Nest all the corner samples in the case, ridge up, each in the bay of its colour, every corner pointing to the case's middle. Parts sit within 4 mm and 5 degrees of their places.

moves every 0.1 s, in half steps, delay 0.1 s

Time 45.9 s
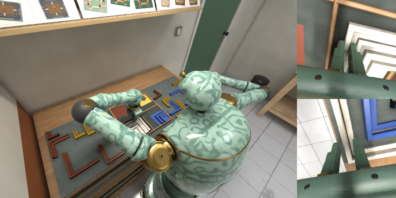C545 R626688442500600500439499579024e688629404 L493685384501600500561500421009e451600332

L500508497
R501500498500500500476 L501504498500500500510
L501502498500500500504
R500500500
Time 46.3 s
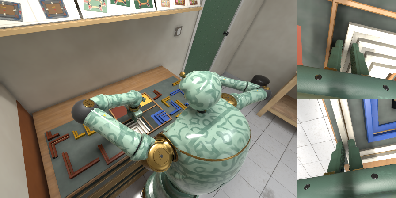C545 R626689442500600500439500579009e688629404 L493686384501600501561500420015e451601333

hold
R500498500 L500496500
R501488498 L500488500
R501476498 L500474500e498494490
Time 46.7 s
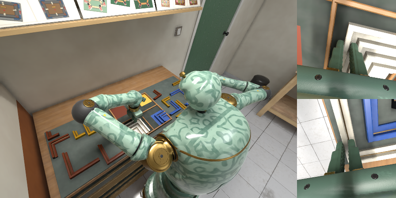C545 R626688443500600500439500579009e688629404 L493686384501600500561500420013e451600332

R500460497 L501460498e500482484
R496452499 L498454499501500498511e504476483
R484462500500496500500 L488464495501492498500e503480479
R465476501500490500500 L474476493501480498500e495488469
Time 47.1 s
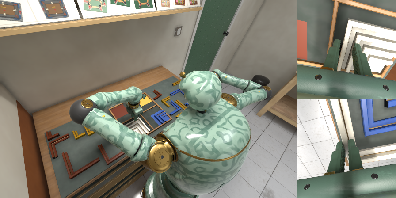C545 R626680443499600501439499579009e688628404 L492678384501600501561500421024e451597330

R423484500500478500500 L445488484501456498500e485498450
R382486502500466500500 L416492478503434497500e481502431
R355488500500458500500 L394496473505420497500e481504415
R342488496500456500500 L384498469504412498500e484510415
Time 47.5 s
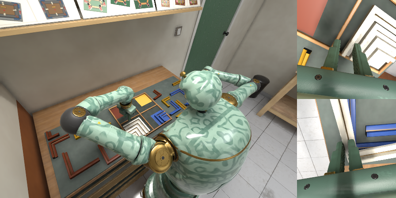C545 R603677443500600500423500563009e674627428 L476676380502600504589500455024e447597314

R339490491502454501500 L380498468506406500500e488514421
R344490485500452503500 L379498469506406500500e493512431
R351492474500452503500 L380500468506406502500e497510445
R357494467500454503500 L380502468505406504500e498510456
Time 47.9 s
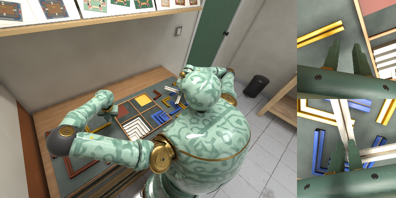C545 R574675440500600500407500537009e650626446 L453676374500600508599499514024e446599302

R365496458500454503500 L380504468505406504500e499510467
R371496447500452503500 L380504468506404505500
R379498435500452503500 L379506469505404507500
R385500428500452503500 L379506469502406507500
